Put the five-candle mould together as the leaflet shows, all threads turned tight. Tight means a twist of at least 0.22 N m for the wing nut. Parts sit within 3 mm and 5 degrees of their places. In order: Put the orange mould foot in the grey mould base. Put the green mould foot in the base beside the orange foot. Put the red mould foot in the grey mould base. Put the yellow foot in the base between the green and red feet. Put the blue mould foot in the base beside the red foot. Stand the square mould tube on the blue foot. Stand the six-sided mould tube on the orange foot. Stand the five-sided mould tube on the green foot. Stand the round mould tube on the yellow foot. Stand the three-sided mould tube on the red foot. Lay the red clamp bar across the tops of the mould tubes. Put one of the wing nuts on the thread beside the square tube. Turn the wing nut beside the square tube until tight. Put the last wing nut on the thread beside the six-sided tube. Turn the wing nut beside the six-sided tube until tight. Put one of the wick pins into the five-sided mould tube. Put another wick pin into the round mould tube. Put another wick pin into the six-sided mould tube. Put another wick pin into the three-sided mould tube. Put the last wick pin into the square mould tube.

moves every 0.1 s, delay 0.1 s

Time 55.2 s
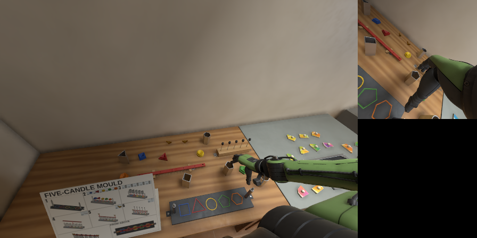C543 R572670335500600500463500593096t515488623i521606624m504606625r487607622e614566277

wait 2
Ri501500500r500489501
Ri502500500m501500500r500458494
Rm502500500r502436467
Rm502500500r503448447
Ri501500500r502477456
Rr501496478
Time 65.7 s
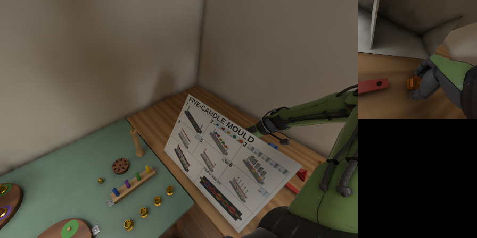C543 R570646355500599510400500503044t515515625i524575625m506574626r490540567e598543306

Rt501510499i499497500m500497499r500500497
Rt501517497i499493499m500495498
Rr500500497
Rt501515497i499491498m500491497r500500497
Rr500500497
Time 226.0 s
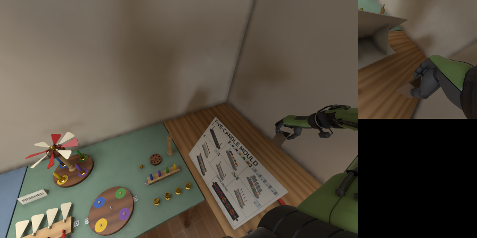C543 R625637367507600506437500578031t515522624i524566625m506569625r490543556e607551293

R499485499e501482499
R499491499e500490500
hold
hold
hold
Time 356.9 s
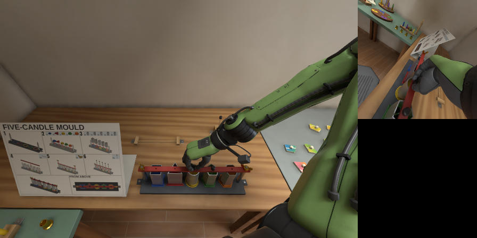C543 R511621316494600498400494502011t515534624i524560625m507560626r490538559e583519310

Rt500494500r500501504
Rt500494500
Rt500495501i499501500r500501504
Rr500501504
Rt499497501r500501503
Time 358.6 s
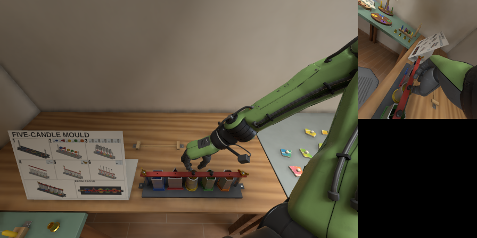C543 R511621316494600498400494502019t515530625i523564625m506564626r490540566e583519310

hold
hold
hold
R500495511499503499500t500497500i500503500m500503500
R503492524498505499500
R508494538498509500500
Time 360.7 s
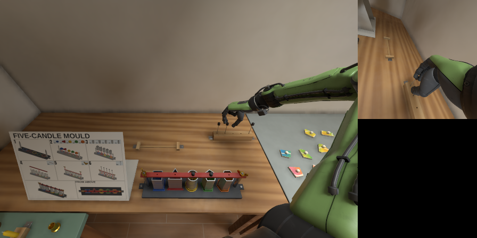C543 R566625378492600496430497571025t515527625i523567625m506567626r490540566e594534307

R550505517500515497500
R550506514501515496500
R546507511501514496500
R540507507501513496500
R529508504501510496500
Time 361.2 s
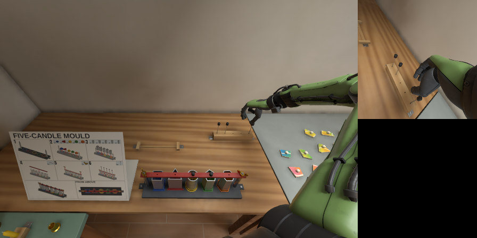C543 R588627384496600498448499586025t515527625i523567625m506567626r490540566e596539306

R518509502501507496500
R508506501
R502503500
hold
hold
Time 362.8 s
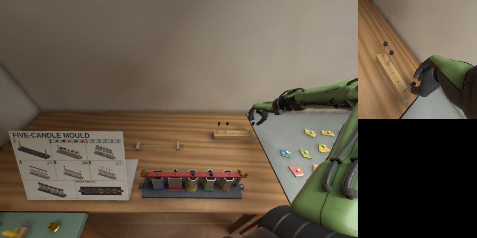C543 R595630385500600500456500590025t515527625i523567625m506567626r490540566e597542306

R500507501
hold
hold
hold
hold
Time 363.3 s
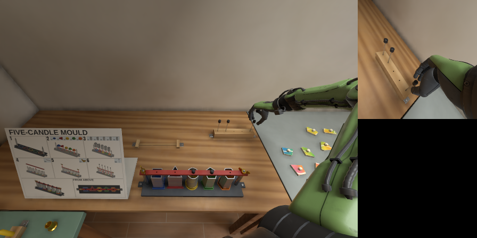C543 R595630385500600500456500590025t515527625i523567625m506567626r490540566e597541306

Rt500505500i500497500m500496500
Rt500506500i500495500m500494500
Rt500506500
Rt500505500i500495500m500494500
Rt500505500i500495500m500495500
Ri500495500
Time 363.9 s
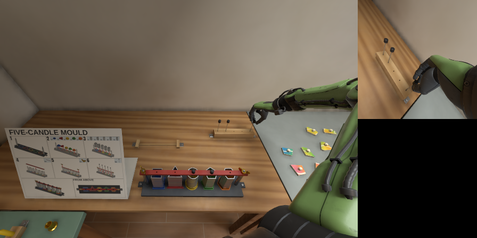C543 R595630385500600500456500590009t515535625i524559626m506558626r490540566e597541306

Rt500504499i500498500m500497499
Rt501510496i499496498m500495497r500501498
Rt501515494i499494497m500494496r500500497
Rt501513495m500495497r500500497
Rt501514495i499492497m500494497r500500497
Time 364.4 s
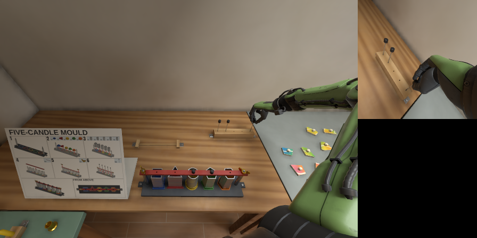C543 R595630385500600500456500590005t515538624i524559625m506556625r490540563e597541306

Rr500500497
Rt501514495r500500497
Ri498492497r500498498
hold
Rr500498499
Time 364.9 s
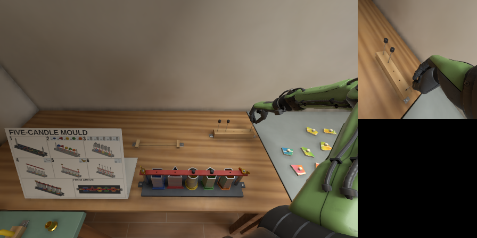C543 R595630385500600500456500590005t515538624i524559625m506556624r490538559e597541306

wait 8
R500496500e500496500
R500491500e500491500
R499486500e500485500
R499482499e500482500
R499477499e501479499
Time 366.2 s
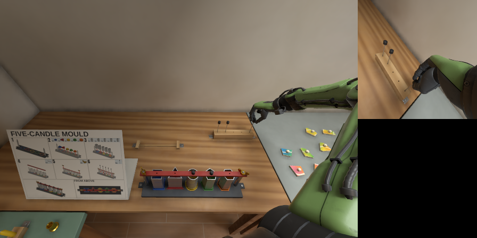C543 R595630385500600500456500590005t515538624i524559625m506556624r490538559e597540306

R500473499e501477499
R500471499e500476500
R500473499e500476500
R499475499e500477500
R499475499e500477500
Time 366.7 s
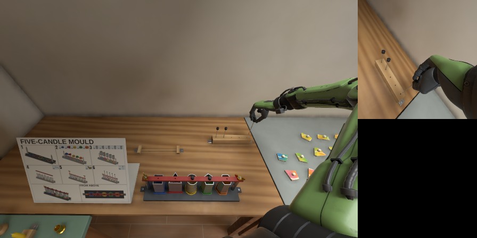C543 R595629385499600500455500589005t515538624i524559625m506556624r490538559e597539306

R499475499e500477500
R500476499e500477500
R499476498e500477500
R499476498e500477500
R499476499e500477500
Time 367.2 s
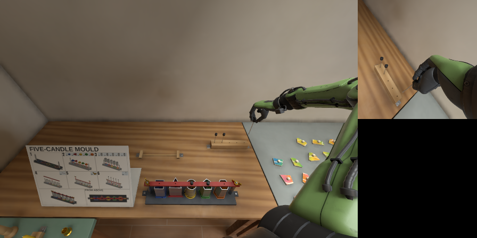C543 R595629385499600500455500589005t515538624i524559625m506556624r490538559e597539306

R500475499e500477500
R500474499e500477500
R500474499e500477500
R499476499e500477500
R499476499e500477500
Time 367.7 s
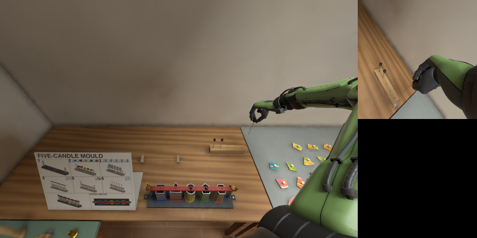C543 R595629385499600500455500589005t515538624i524559625m506556624r490538559e597539306

R499475499e500477500
R500474499e500477500
R500475499e500477499
R500475498e500477500
R499476498e500477500
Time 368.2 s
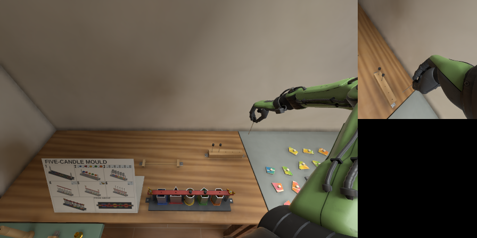C543 R595629385499600500455500589005t515538624i524559625m506556624r490538559e597539306

R499478499e500477500
R499483499e500479500
R500488499e500485500
R500494500e500492500
Re500497500
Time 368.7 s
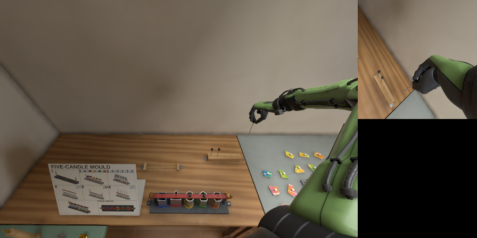C543 R595630385500600500456500590005t515538624i524559625m506556624r490538559e597541306

R500499501
hold
hold
hold
R491509496501500499500
R482520490501499497500
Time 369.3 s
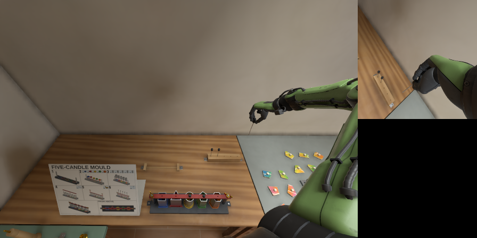C543 R595630385500600500456500590005t515538624i524559625m506556624r490538559e597541306

R477531480501499496500
R475536472500499496500
R474538465499499497500
R475536462499498497500
R475530460497497500500
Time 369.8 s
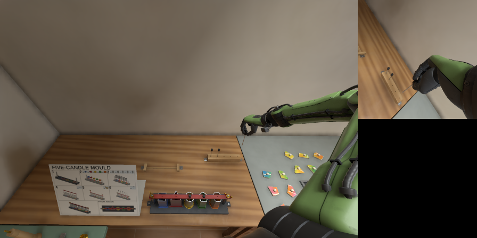C543 R582649370507600500454503589005t515538624i524559625m506556624r490538559e600544304

R478523461495497503500
R490517467499500508500
R500514473505504511500
R494514473509504514500
R480516471509502514500
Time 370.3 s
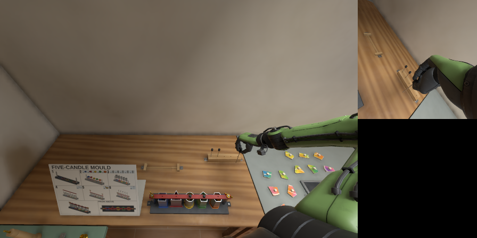C543 R576658355495600501455497589005t515538624i524559625m506556624r490538559e611558287

R468516470507501511500
R462514469505502507500
R461512466502502502500
R463510461500501499500
R465506456498497498500
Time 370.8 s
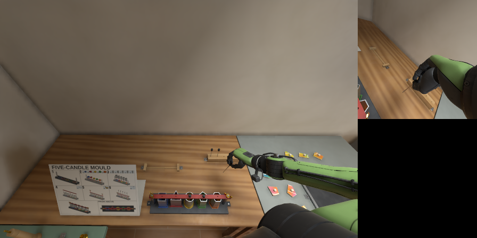C543 R559666339483598511459483589005t515538624i524559625m506556624r490538559e614578267

R467500455497495499500
R473495458496495496500
R480492463496496493500
R490493474496497492500
R499497485497498493500
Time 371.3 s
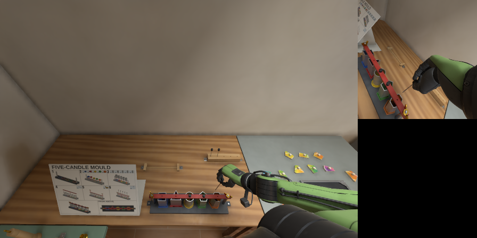C543 R545665318490599505452491587005t515538624i524559625m506556624r490538559e615579261

R503499494
R502500498499500498500
hold
hold
hold
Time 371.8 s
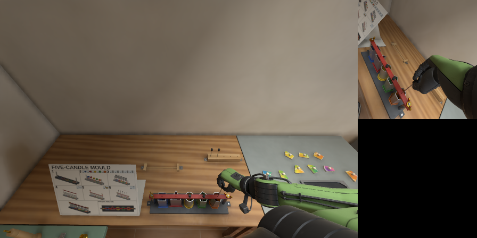C543 R546664315495600503451495587005t515538624i524559625m506556624r490538559e615576263

R500504500e500505499
R500510500e500510499
R500512501e500513500
R499508501e500509500
hold
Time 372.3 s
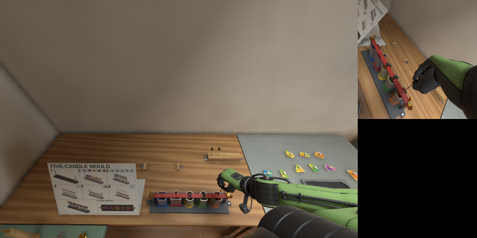C543 R546664315495600503451495587005t515538624i524559625m506556624r490538559e615577263

hold
hold
hold
hold
hold
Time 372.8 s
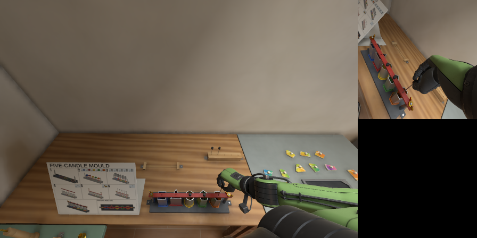C543 R546664315495600503451495587005t515538624i524559625m506556624r490538559e615577263

R500501500
R500505500e500505500
R500512500e500512500
R499519500e500520499
R499525500e500527495
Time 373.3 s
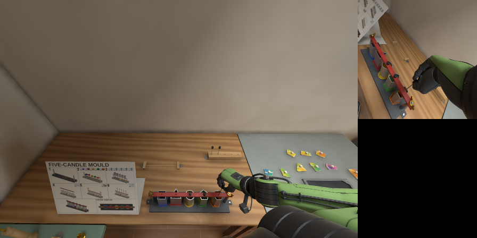C543 R546664315495600503451495587005t515538624i524559625m506556624r490538559e615577263

R499530500e499532489
R499528501e499530492
R498526501e500526496
R498524501e500523500
R498525501e500524499
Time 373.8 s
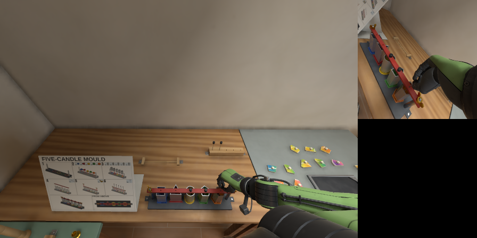C543 R546665315495600504451494587005t515538624i524559625m506556624r490538559e615578260

R499522501e500520504
R499515501e501512510
Re501504508
R499501500
hold
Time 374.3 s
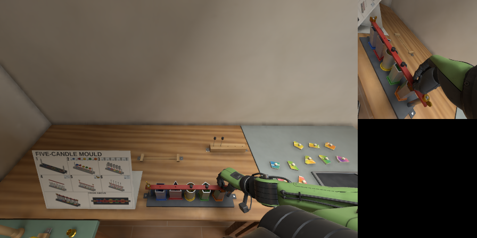C543 R546664315495600503451495587004t515538624i524559625m506556624r490538559e615576263

hold
Rt501513495
Rt501506498i499496499m500497499
Rt500499500i500501500m500501500
Rt500498500i500502500m500502500
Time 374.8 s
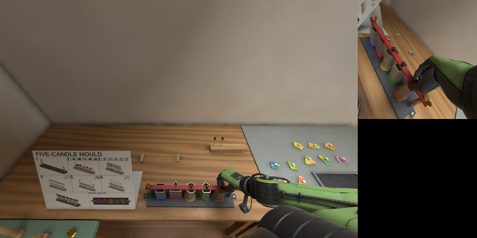C543 R546664315495600503451495587007t515536624i524560625m506557625r490538559e615577263

Rt500497500i500503500m500503500
Rt500497500i500504500m500504500
Rt500497500
Rt500497500i500501500m500504500r500500502
Rt500497500r500501504
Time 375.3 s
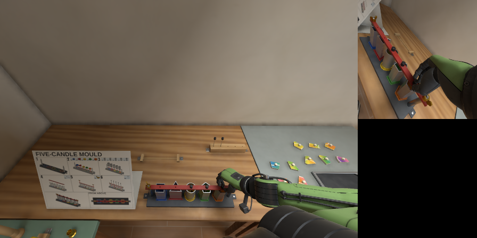C543 R546664315495600503451495587015t515533624i524564625m506561624r490538559e615577263

Rr500501504
Rt500498501m500501501r500502504
Ri500501501m500501501r500501503
Ri500501500r500501503
hold
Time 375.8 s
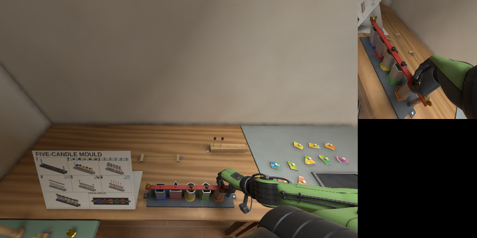C543 R546664315495600503451495587019t515530625i524564625m506564625r490540566e615577263

R499497500
R500490500e500491500
R500483500e500484498
R500479500e500480497
R500483499e500483498
R500490500e500490499
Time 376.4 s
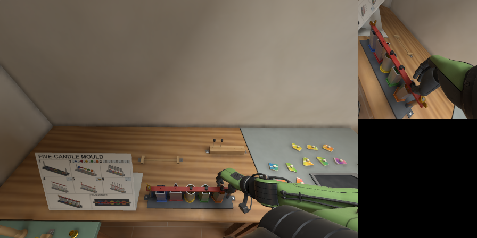C543 R546664315495600503451495587019t515530625i524564625m506564625r490540566e615577263

Re500497499
hold
hold
hold
R503494506499502497500t500497500i500503501m500503500
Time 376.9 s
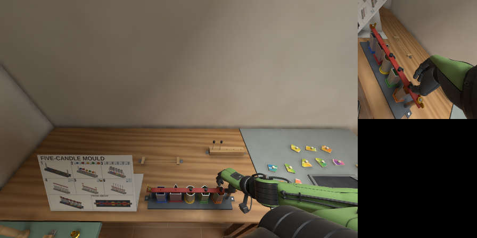C543 R546664315496600503451495587019t515530625i524564625m506564625r490540566e615576263

R508489515498504495500
R517489528498506493500i500502500
R524492537499509492500
R526492543501510493500
R524492544503509495500
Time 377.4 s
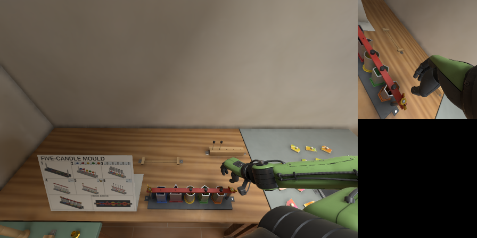C543 R555660329507600501461502592025t515527625i524566625m506567625r490540566e612560285

R521491546504508498500
R519489547504507500500
R515487548502504503500
R513485549501502505500
R510481549499501507500
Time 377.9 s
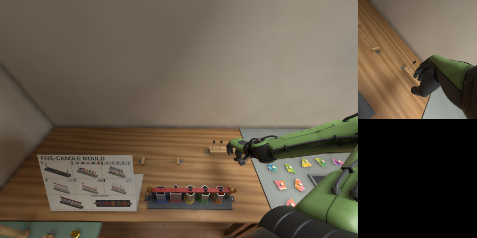C543 R565654354505600504471497596025t515527625i524566625m506567625r490540566e604548299

R507478547498501507500
R502474545498502505500
R497474544498504503500
R492477540499505501500
R489482535499505499500
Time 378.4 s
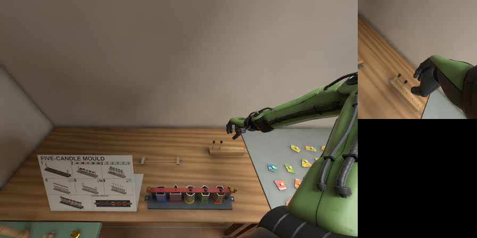C543 R565642377497600500476499597025t515527625i524566625m506567625r490540566e589536312

R489491525500504498500
R491497517500504497500
R495501508
hold
hold
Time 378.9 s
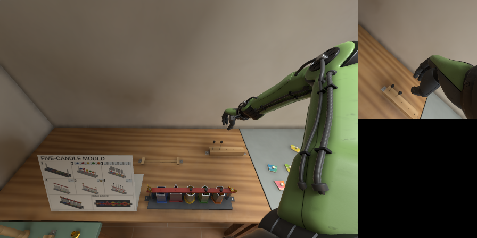C543 R561640385500600500481500598025t515527625i524566625m506567625r490540566e579533320

hold
hold
hold
R499501500
R499506500e501506500
R500513500e501514499
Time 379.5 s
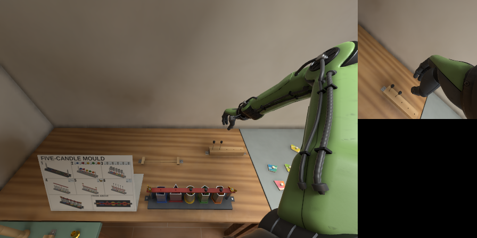C543 R561640385500600500481500598025t515527625i524566625m506567625r490540566e579533320

R500521500e500521500
R500526501e497524502
R500529500e496525503
R500528500e497525502
R500526500e498524501
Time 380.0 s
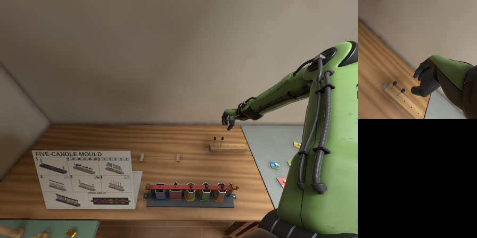C543 R561641385501600499481501598025t515527625i524566625m506567625r490540566e578535320

R500524500e500523500
R500523500e500523500
R499524501e500523500
R499524501e499523501
R500525500e499523501
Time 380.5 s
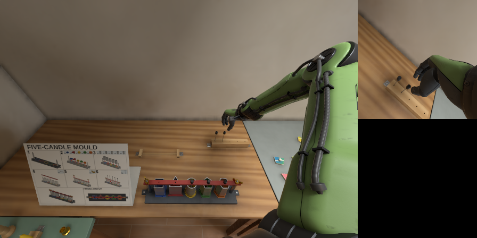C543 R561641385501600499481501598025t515527625i524566625m506567625r490540566e578535320

R500524500e501523500
R500520500e503522498
R500513500e504516497
Re503508498
hold
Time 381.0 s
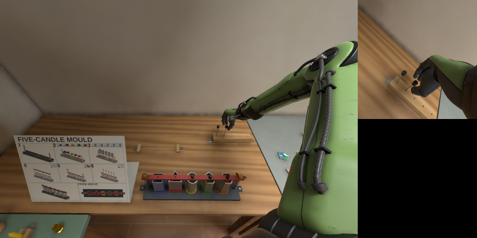C543 R561640385500600500481500598025t515527625i524566625m506567625r490540566e579533319

hold
Rt500507500i500495500m500495500
hold
Ri500495500m500495500
Rt500506500i500495500m500494500
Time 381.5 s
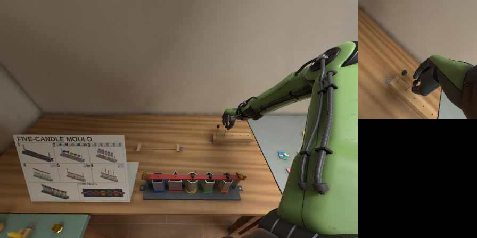C543 R561639385500600500481500598014t515533625i524562625m506562626r490540566e579533319

Ri500495500m500494500
Rt500501500i500499500m500499500
Rt501508497i499497499m500497498r500500499
Rt502514495i499495498m499495497r500500497
Rt502516494i498493497m499493496
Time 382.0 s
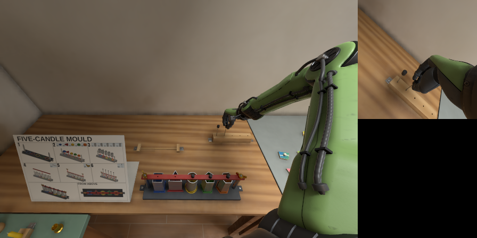C543 R561639385500600500481500598006t515537624i524559625m506558625r490540565e579533319

Rt501515494i498492497m499492496r500500497
Ri498492497r500500497
Rt501512496i499493498m500494498
Rr500500497
Rr500498498
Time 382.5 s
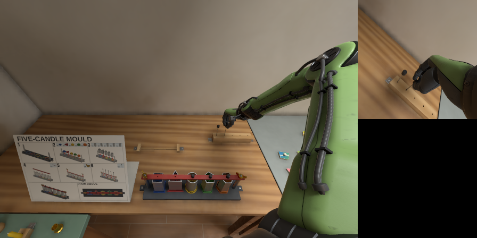C543 R561639385500600500481500598005t515538624i524559625m506558625r490540561e579533319

hold
Rr500498499
hold
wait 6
R500498500
R500494500e500494500
